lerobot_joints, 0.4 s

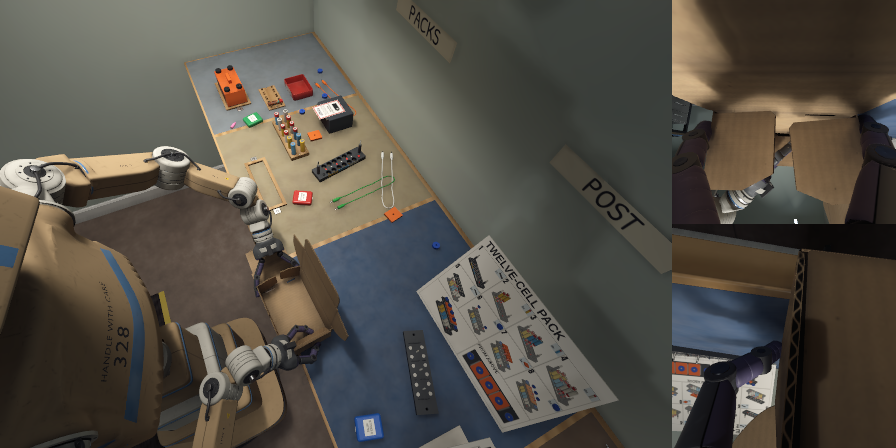R joints 17 19 -70 100 52 -59 -75, 436 -139 876, 75 3 -66, -8 99 -6, 23, tips 0 -8 145, 0 32 146. L joints 54 26 -81 63 -44 23 -60, 409 70 868, -2 -79 -61, 100 1 -5, 126, tips 0 76 145, 0 -76 145. Torso joints 602. Base. Camera 382 -319 1869, 24 44 -86, 90 -43 3
{"right_j1.pos": 16.7, "right_j2.pos": 18.7, "right_j3.pos": -70.1, "right_j4.pos": 100.0, "right_j5.pos": 51.8, "right_j6.pos": -59.1, "right_j7.pos": -74.5, "right_grip.pos": 18, "right_thumb_x.pos": 0.0, "right_thumb_y.pos": -7.6, "right_thumb_z.pos": 145.0, "right_index_x.pos": 0.0, "right_index_y.pos": 31.9, "right_index_z.pos": 145.6, "left_j1.pos": 53.7, "left_j2.pos": 26.4, "left_j3.pos": -80.7, "left_j4.pos": 62.8, "left_j5.pos": -43.6, "left_j6.pos": 22.7, "left_j7.pos": -60.2, "left_grip.pos": 100, "left_thumb_x.pos": 0.0, "left_thumb_y.pos": 76.0, "left_thumb_z.pos": 145.0, "left_index_x.pos": 0.0, "left_index_y.pos": -75.6, "left_index_z.pos": 145.2, "t1.pos": 602.4, "forward.pos": 0.0, "left.pos": 0.0, "turn_left.pos": 0.0}

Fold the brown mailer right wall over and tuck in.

{"right_j1.pos": 16.8, "right_j2.pos": 19.0, "right_j3.pos": -70.5, "right_j4.pos": 100.7, "right_j5.pos": 52.6, "right_j6.pos": -59.2, "right_j7.pos": -75.1, "right_grip.pos": 6, "right_thumb_x.pos": 0.0, "right_thumb_y.pos": 22.3, "right_thumb_z.pos": 126.0, "right_index_x.pos": 0.0, "right_index_y.pos": -14.2, "right_index_z.pos": 122.6, "left_j1.pos": 53.6, "left_j2.pos": 26.5, "left_j3.pos": -80.6, "left_j4.pos": 62.9, "left_j5.pos": -43.5, "left_j6.pos": 22.5, "left_j7.pos": -60.0, "left_grip.pos": 95, "left_thumb_x.pos": 0.0, "left_thumb_y.pos": 71.5, "left_thumb_z.pos": 147.2, "left_index_x.pos": 0.0, "left_index_y.pos": -63.6, "left_index_z.pos": 149.3, "t1.pos": 602.4, "forward.pos": 0.1, "left.pos": -0.1, "turn_left.pos": 0.0}
